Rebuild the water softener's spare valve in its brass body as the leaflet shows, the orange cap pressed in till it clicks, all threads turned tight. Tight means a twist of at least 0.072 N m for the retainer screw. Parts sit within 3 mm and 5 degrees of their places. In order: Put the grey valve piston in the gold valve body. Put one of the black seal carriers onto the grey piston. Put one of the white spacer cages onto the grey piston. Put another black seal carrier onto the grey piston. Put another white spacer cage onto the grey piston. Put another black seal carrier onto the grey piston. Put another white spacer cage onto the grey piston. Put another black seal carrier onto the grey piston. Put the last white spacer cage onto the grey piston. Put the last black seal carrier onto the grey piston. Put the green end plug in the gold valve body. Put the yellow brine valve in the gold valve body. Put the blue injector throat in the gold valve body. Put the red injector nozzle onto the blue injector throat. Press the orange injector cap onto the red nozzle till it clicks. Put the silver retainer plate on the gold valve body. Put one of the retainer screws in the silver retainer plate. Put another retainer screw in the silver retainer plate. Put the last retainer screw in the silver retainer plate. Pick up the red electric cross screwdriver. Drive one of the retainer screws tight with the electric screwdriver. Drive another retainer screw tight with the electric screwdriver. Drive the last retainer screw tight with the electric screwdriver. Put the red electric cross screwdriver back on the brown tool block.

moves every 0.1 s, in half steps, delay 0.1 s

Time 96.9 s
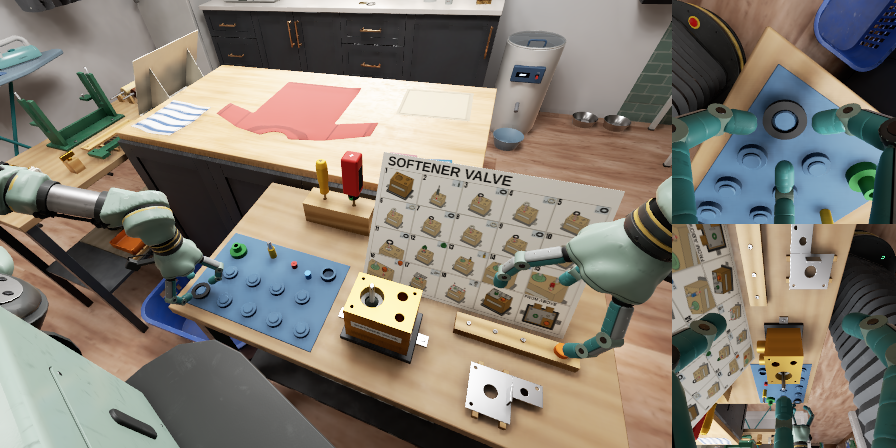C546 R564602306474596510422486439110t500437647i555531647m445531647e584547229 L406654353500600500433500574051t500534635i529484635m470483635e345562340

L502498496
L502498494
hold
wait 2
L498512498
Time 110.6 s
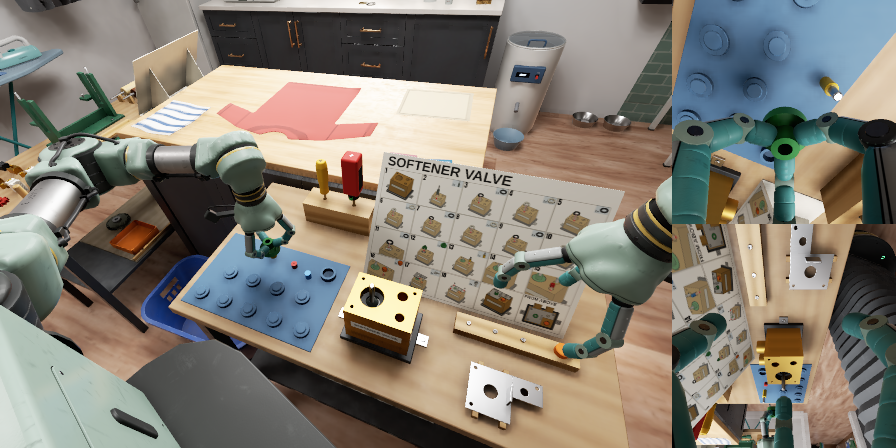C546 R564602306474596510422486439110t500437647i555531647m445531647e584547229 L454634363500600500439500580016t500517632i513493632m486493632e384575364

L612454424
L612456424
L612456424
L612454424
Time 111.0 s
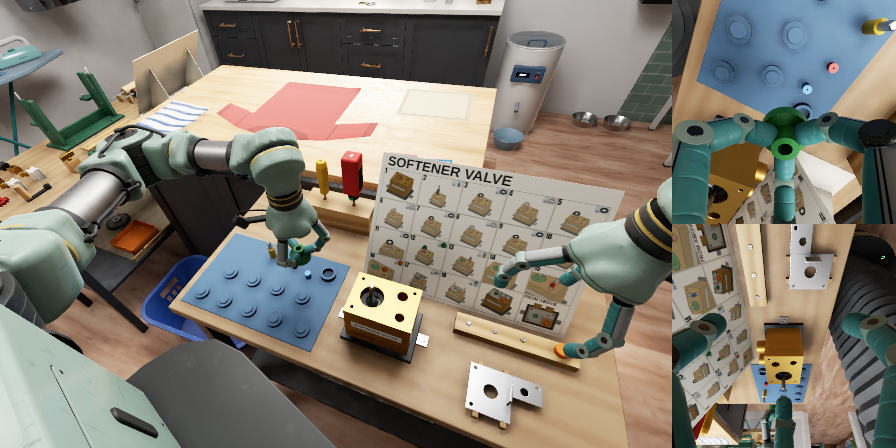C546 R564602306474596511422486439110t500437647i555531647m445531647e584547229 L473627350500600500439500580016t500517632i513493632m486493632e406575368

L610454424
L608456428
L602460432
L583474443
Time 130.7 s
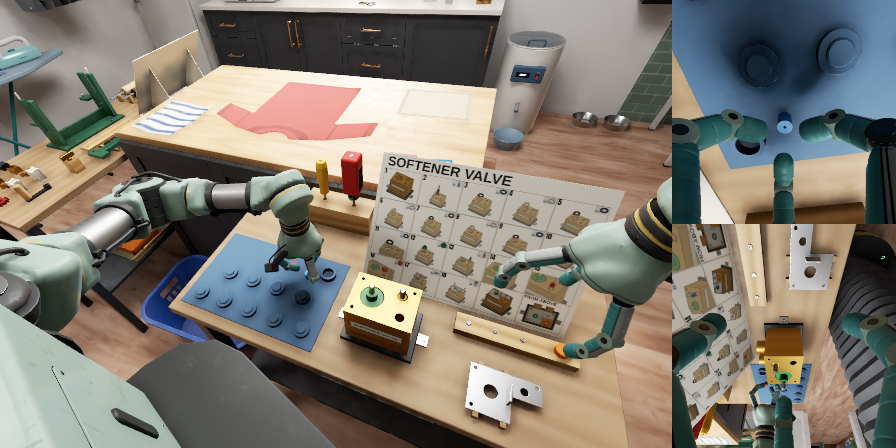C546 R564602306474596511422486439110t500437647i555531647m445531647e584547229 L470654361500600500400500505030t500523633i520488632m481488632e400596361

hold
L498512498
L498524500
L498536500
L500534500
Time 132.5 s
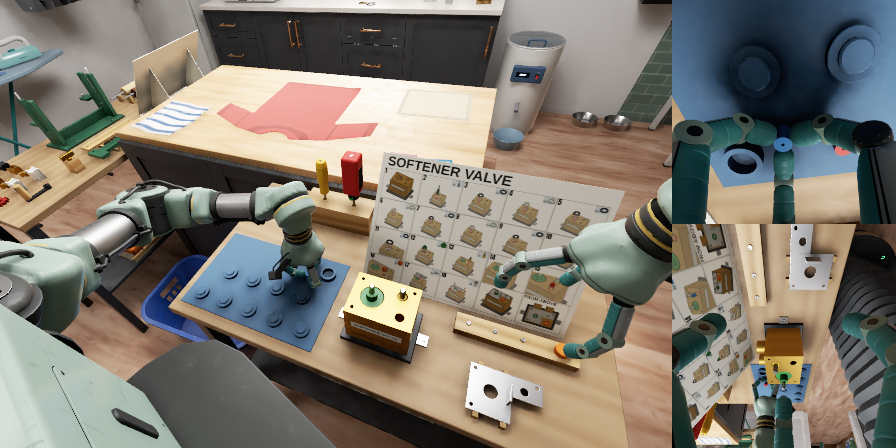C546 R564602306474596511422486439110t500437647i555531647m445531647e584547229 L470661361500600500400500505012t500514633i513493633m488493633e400600360

Lt500500499i498501499m501501499
L498498498t500498498i496502497m503502497
Lt500496496i493504494m506504494
Lm507504495
L500486498m506503496
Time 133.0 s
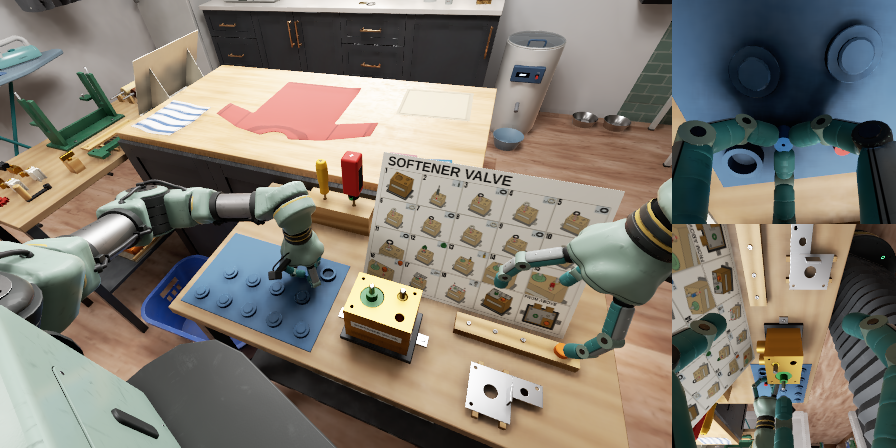C546 R564602306474596511422486439110t500437647i555531647m445531647e584547229 L470661361500600500400500505011t500513632i512493632m488494632e400600360

L502466494i494503496
L513440487500502500500
L528420474500504500500
L545408456500506500500
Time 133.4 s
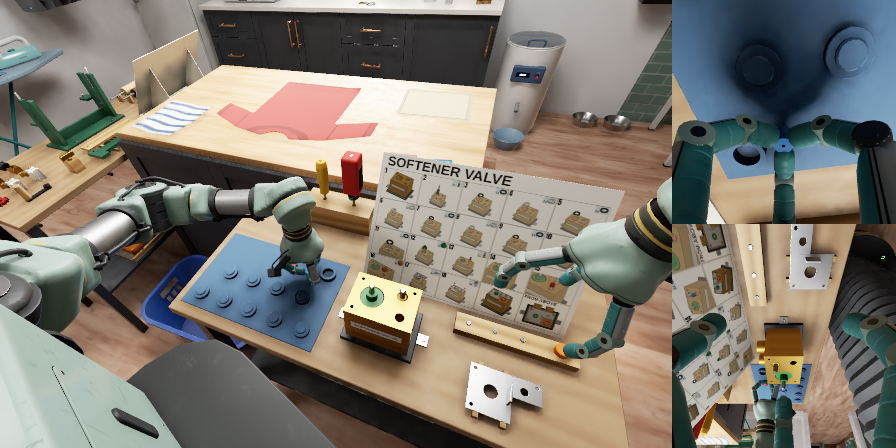C546 R564602306474596511422486439110t500437647i555531647m445531647e584547229 L471656360500600500400500505010t500513631i512493632m489494631e400598361

L561404441500508500500
L572404432500508500500
L576406428500510500500
L576408428500508500500
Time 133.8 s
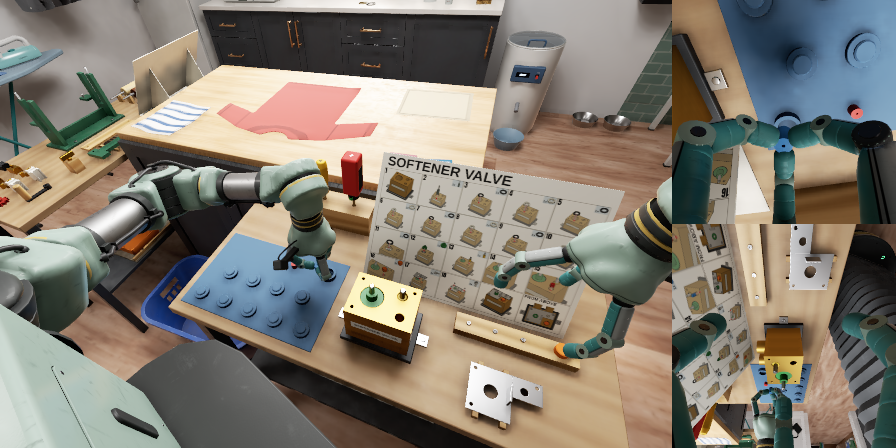C546 R564602306474596511422486439110t500437647i555531647m445531647e584547229 L480641352500600500400500509010t500513631i512493632m489494631e411591364

L574410428500508500500
L568420434500508500500
L557438443500508500500
L547458455
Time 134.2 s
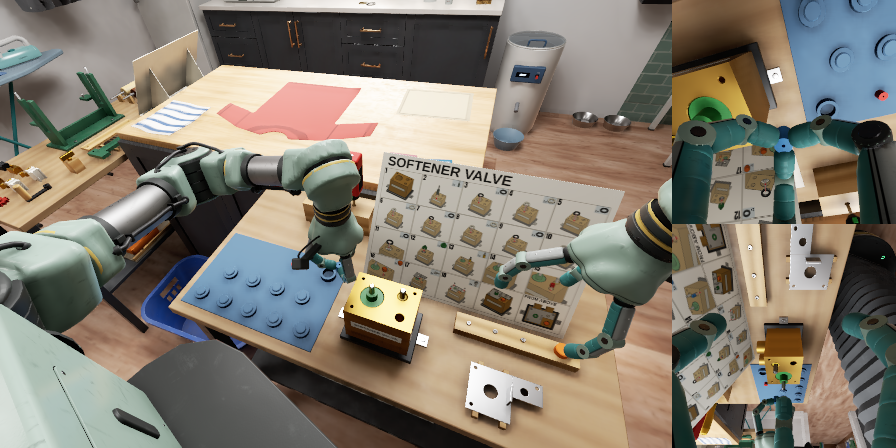C546 R564602306474596511422486439110t500437647i555531647m445531647e584547229 L493626341500600501401500514010t500513631i512493632m489494631e429583365

L540476460498506500500
L549488455498506500500
L564496440498508500500
L576502428500506500500
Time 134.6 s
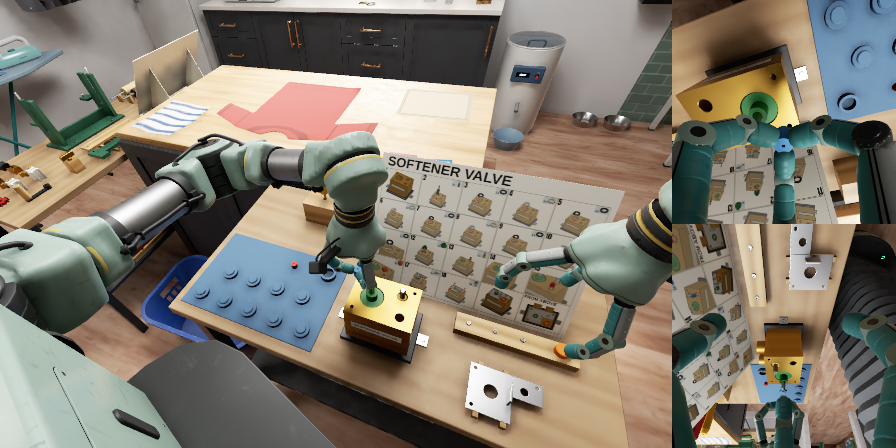C546 R564602306474596511422486439110t500437647i555531647m445531647e584547229 L501621333500600500402500517010t500513631i512493632m489494631e440580363

L580508424500506498500
L568520436500506498500
L549534453
L526546473
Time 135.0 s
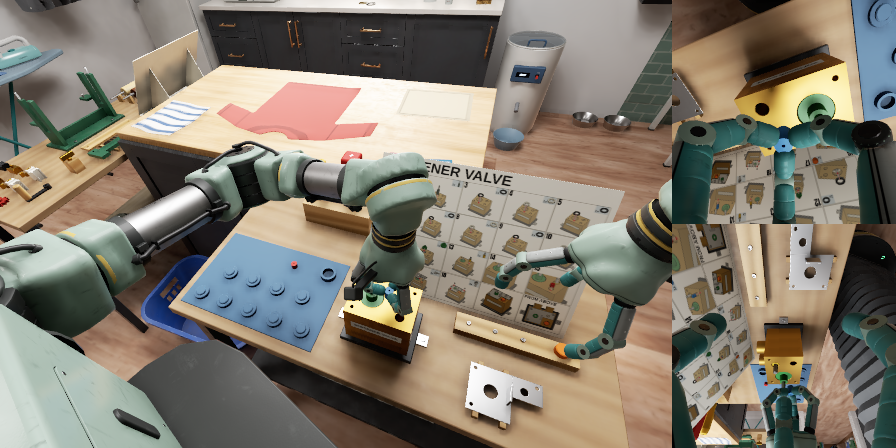C546 R565602306474596511422486439110t500437647i555531647m445531647e584547229 L514623322500600500402500521010t500513631i512493632m489494631e456581356

L509550488
L498542496
L496524498
hold
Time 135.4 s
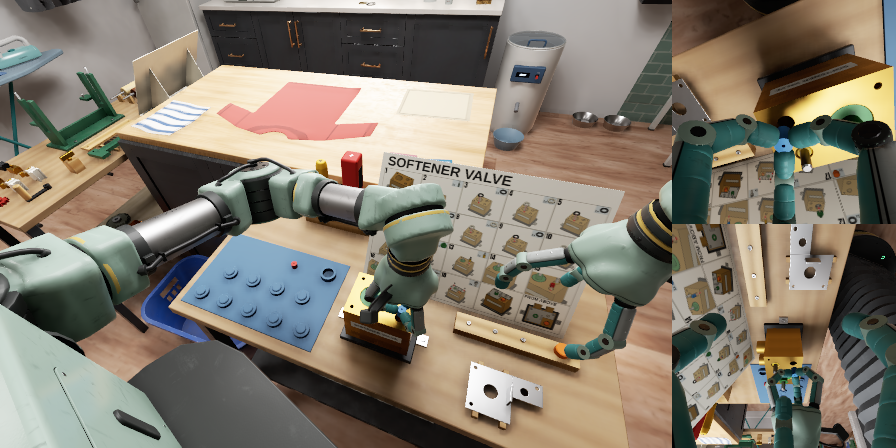C546 R564602306474596511422486439110t500437647i555531647m445531647e584547229 L518631318500600500402500522010t500513631i512493632m489494631e459587353

hold
hold
hold
hold
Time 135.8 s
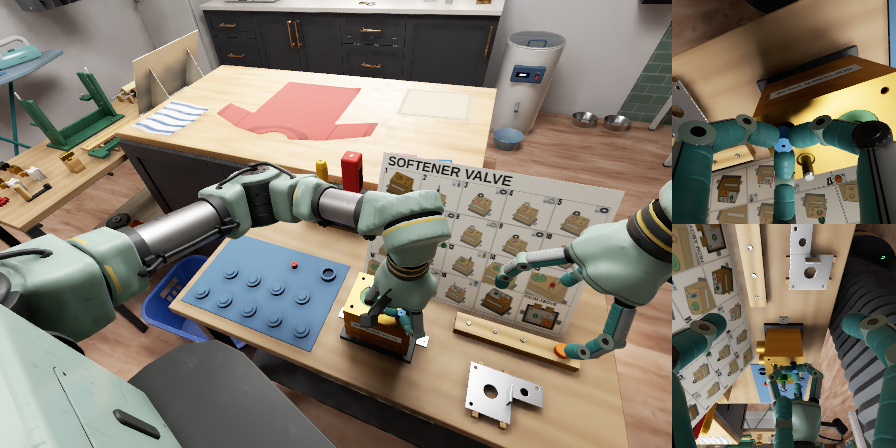C546 R564602306474596511422486439110t500437647i555531647m445531647e584547229 L518632318500600500402500522010t500513631i512493632m489494631e458588352

hold
L496498504
L494498504i495504496
hold
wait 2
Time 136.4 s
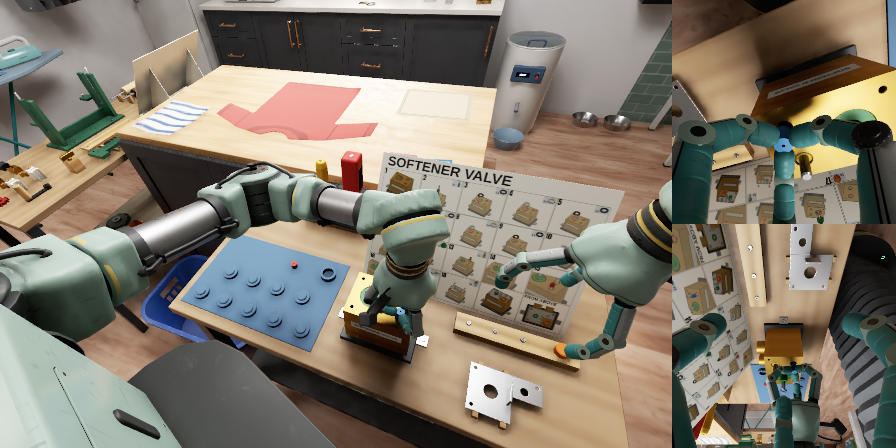C546 R564602306474596511422486439110t500437647i555531647m445531647e584547229 L518632319500600500402500522010t500513631i512494632m489494631e458588353

L498504500
L498510500
L498514500
L498514500
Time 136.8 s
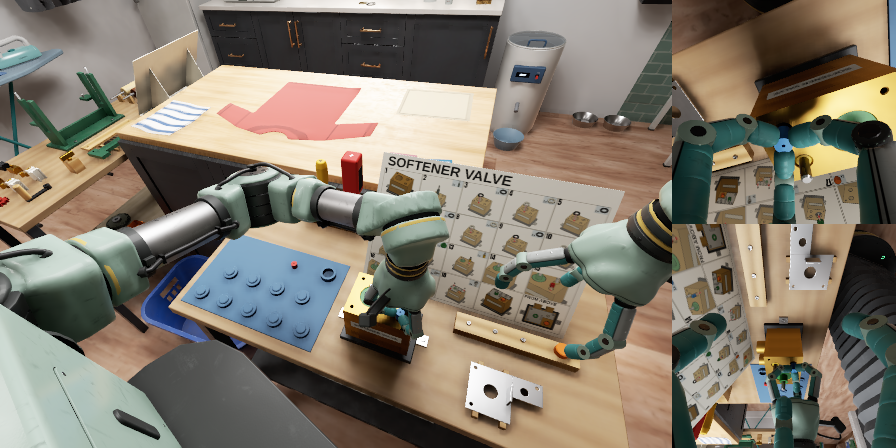C546 R564602306474596511422486439110t500437647i555531647m445531647e584547229 L518633319500600500402500522010t500513631i512494632m489494631e458588353

hold
L496504500
hold
hold
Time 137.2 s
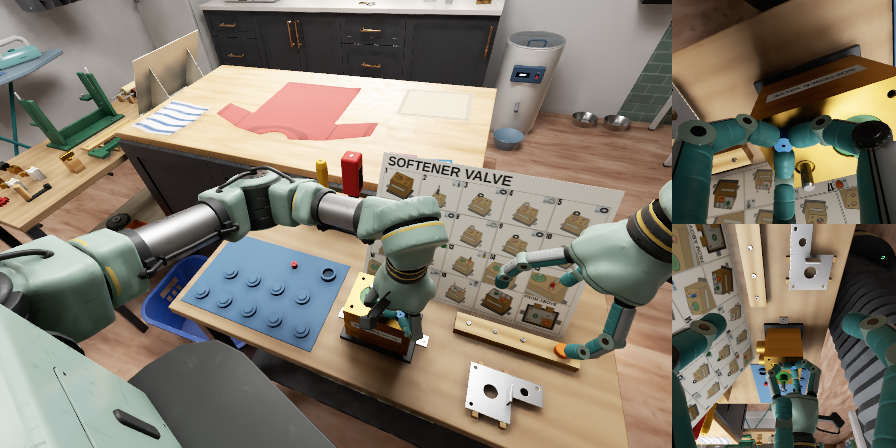C546 R564602306474596511422486439110t500437647i555531647m445531647e584547229 L518635319500600500402500522010t500513631i512494632m489494631e457590352

Lt500498499i497502498m503502498
L496496500t500499500i499500500m501500500
Lt500502500i501499500m499499500
Lt500503500i502499500m498499500
Lt500504499i503498499m497498499
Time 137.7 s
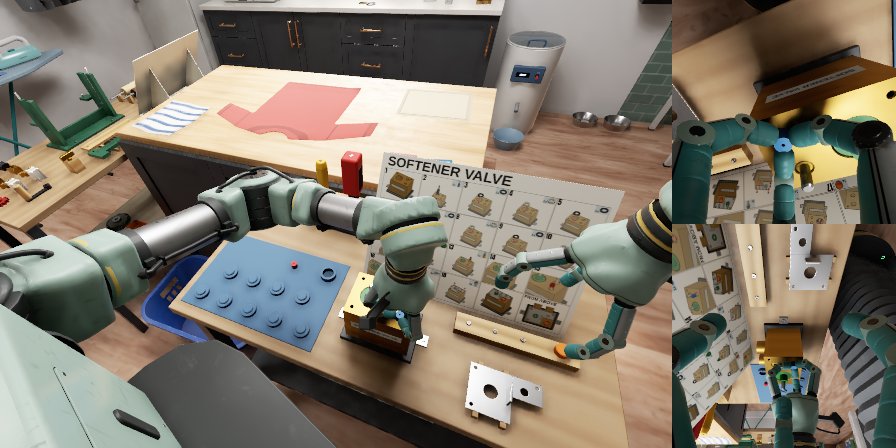C546 R564602306474596511422486439110t500437647i555531647m445531647e584547229 L518635319500600500402500522012t500514632i513493632m488493632e457590352

L498492500t500507500i507496500m493496500
L498474500t500507501
L496454500m495497501
L494436504
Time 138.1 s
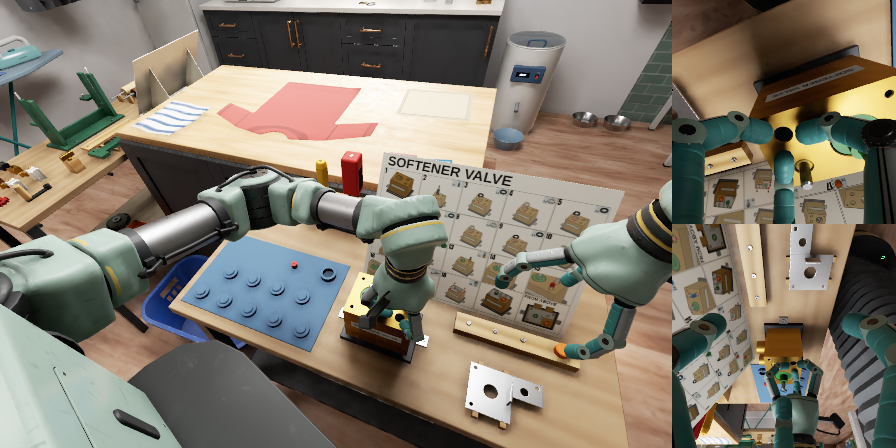C546 R564602306474596511422486439110t500437647i555531647m445531647e584547229 L518634319500600500402500522025t500521632i518490632m483490631e457589353

L488432507502502500500
L479446515500504500500
L469464524500506500500
L454482537500508502500
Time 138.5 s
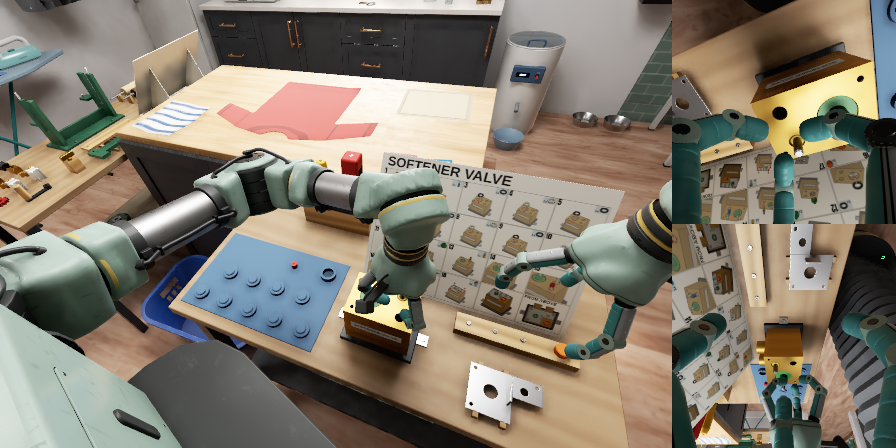C546 R564602306474596511422486439110t500437647i555531647m445531647e584547229 L517624320500600500403500523030t500523633i520489632m480489632e458581355

L443488549500508500500
L443494549500508500500
L450498541500506500500
L450502541500508500500
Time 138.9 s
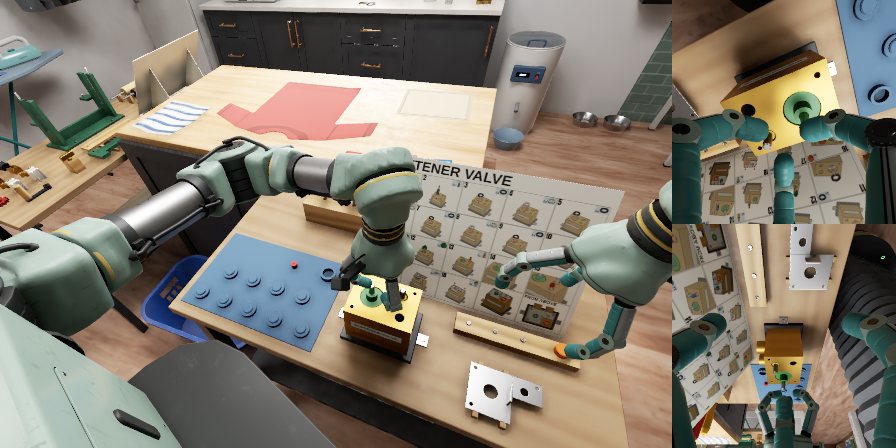C546 R564602306474596511422486439110t500437647i555531647m445531647e584547229 L508622327500600500404500527030t500523633i520489632m480489632e449579360

L443510547500510500500
L428524562500512500500
L416540571500514500500
L409556579500514500500
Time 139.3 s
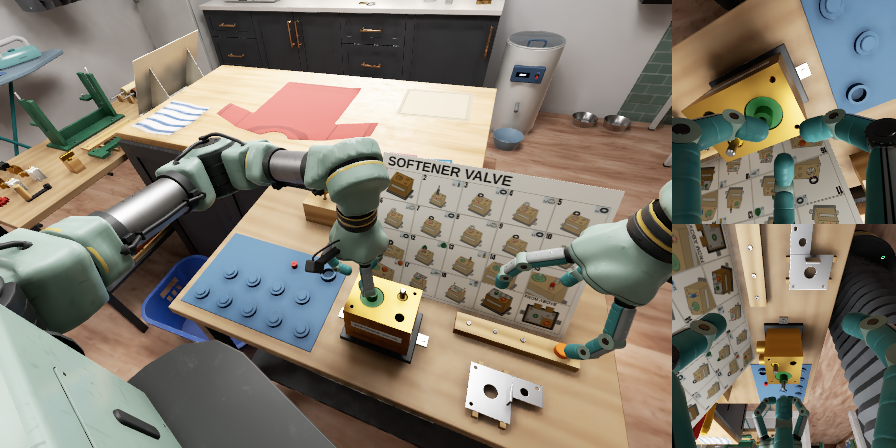C546 R564602306474596511422486439110t500437647i555531647m445531647e584547229 L500623335500600500405500532030t500523633i520489632m480489632e437580364

L407566579500516500500
L409572577500516502500
L412572575502516502500
L414572575502516500500
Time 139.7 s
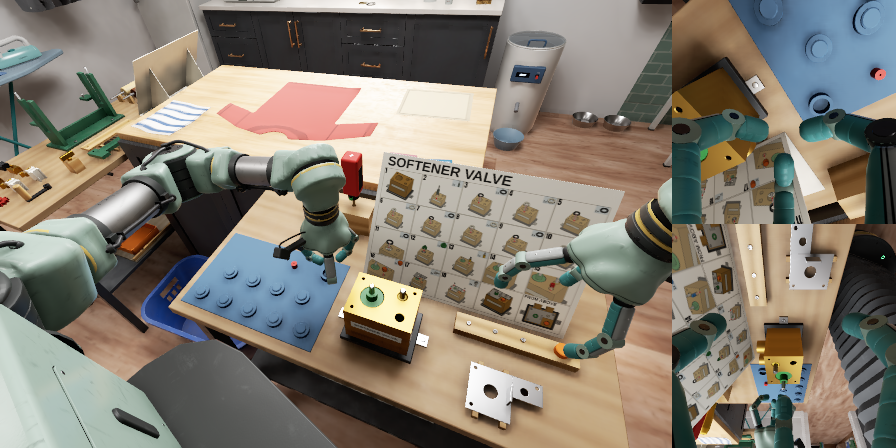C546 R564602306474596511422486439110t500437647i555531647m445531647e584547229 L485634348500600500409501541030t500523633i520489632m480489632e417584366

L414572575502516500500
L416570573500516500500
L420566568500514500500
L435554554500510500500
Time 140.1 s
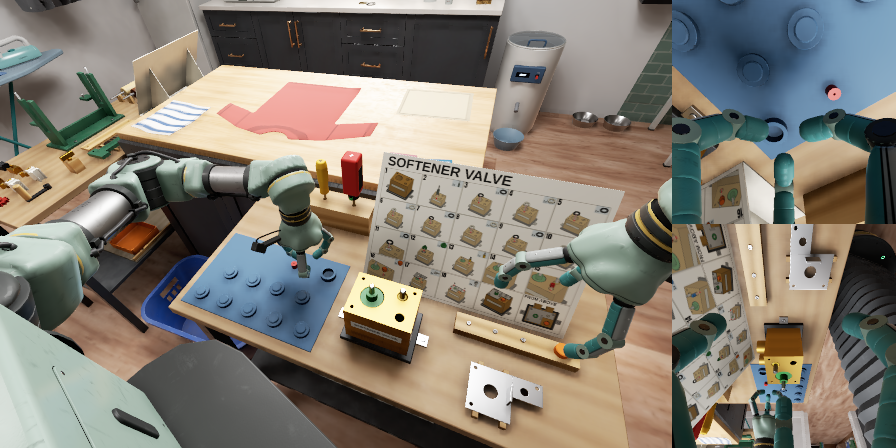C546 R564602306474596511422486439110t500437647i555531647m445531647e584547229 L470647361500600500413500549030t500523633i520489632m480489632e400587365

L450538541502508500500
L473520522
hold
hold
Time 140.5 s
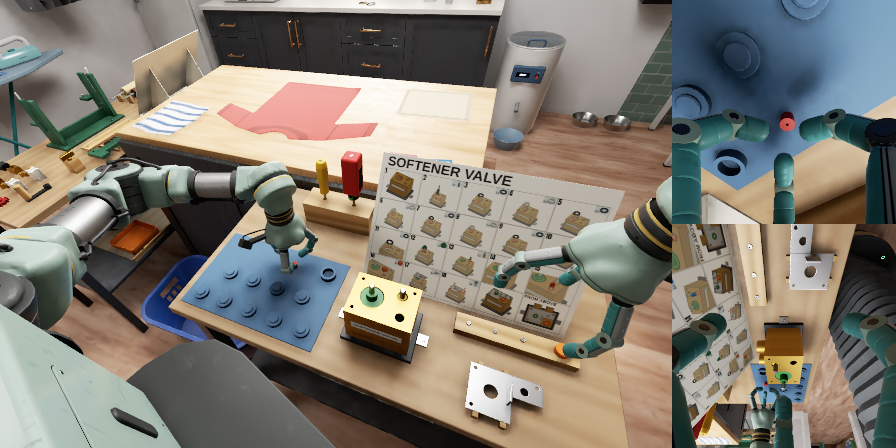C546 R564602306474596511422486439110t500437647i555531647m445531647e584547229 L461655369500600500416500554030t500523633i520489632m480489632e391588362

L500498498500500500500
hold
hold
L500508496
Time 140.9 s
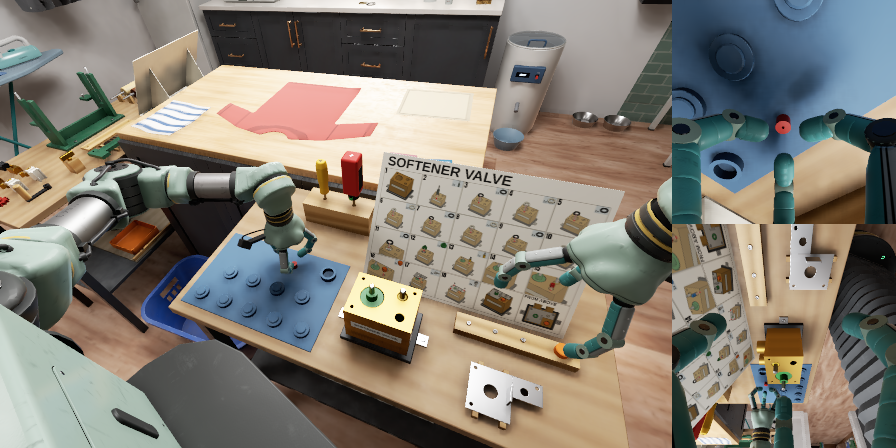C546 R564602306474596511422486439110t500437647i555531647m445531647e584547229 L460655370500600500416500554030t500523633i520489632m480489632e391588362

L500520496
L502530496
L502532496
L500522496
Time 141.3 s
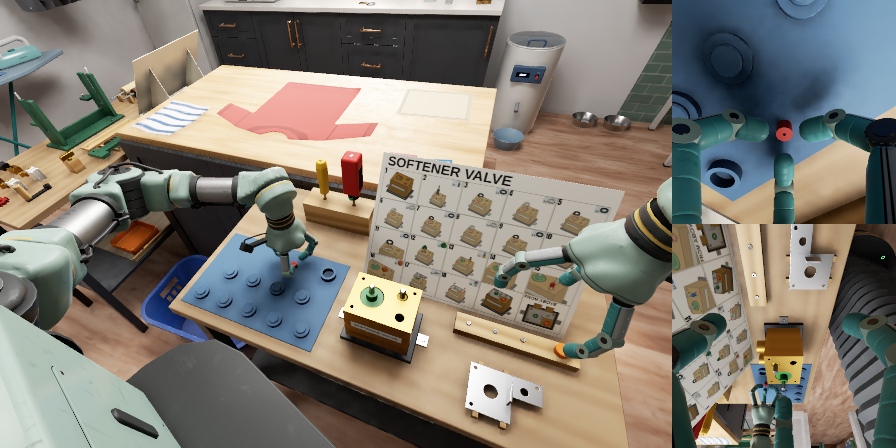C546 R564602306474596511422486439110t500437647i555531647m445531647e584547229 L461659370500600500416500554030t500523633i520489632m480489632e391590362

hold
hold
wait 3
L502496496
hold
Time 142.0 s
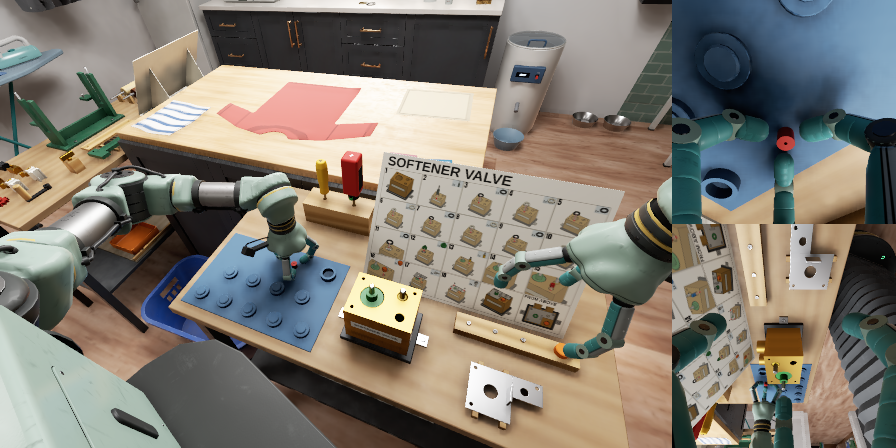C546 R564602306474596511422486439110t500437647i555531647m445531647e584547229 L461661369500600500416500554030t500523633i520489632m480489632e391592361

hold
hold
hold
Lt500494500i496502501m504502501
hold
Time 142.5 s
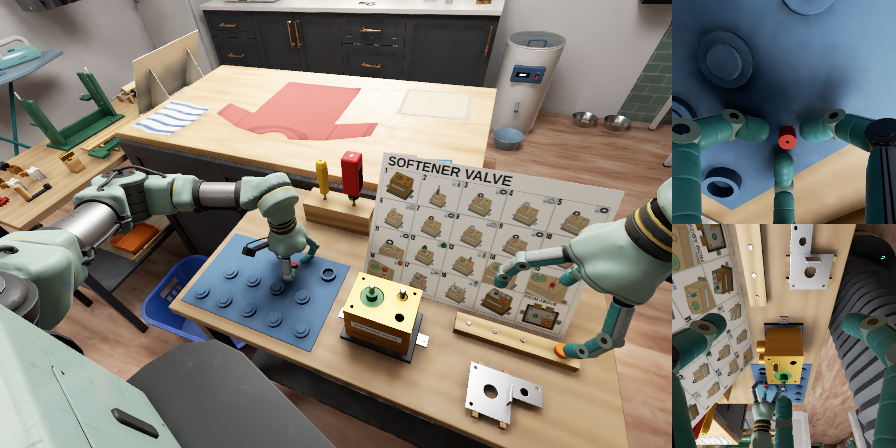C546 R564602306474596511422486439110t500437647i555531647m445531647e584547229 L461661369500600500416500554030t500523633i520489632m480489632e392592361

Li496502500m504502500
Lt500496500i495503500m505503500
Lt500497500i495503500m505503500
Lt500497500i495503500
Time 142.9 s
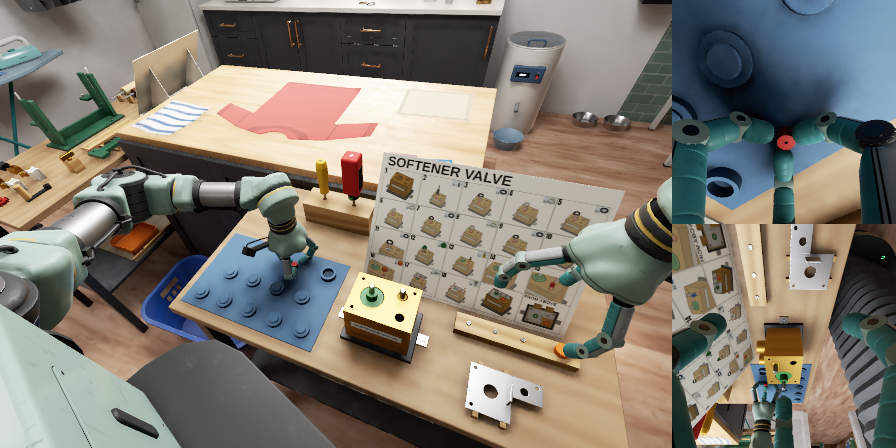C546 R564602306474596511422486439110t500437647i555531647m445531647e584547229 L461661369500600500416500554017t500516633i515492633m485491633e392592361

Lt500496500i495503500m505503500
Lt500496500i497501500m502502500
Lt500499499i497501498m503502498
Lt500498497i494503495m505503495
Lt500496495i492505493m508505493
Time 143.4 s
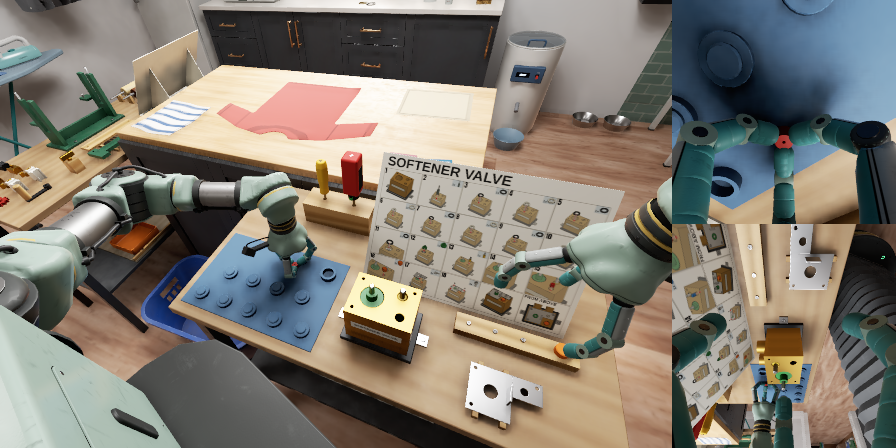C546 R564602306474596511422486439110t500437647i555531647m445531647e584547229 L461661369500600500416500554011t500513634i512493634m488493634e392591361

Lm507504494
L502488496t500496497i493504495
L504470494t500496498i493503496m506503496
L515446483500498500500
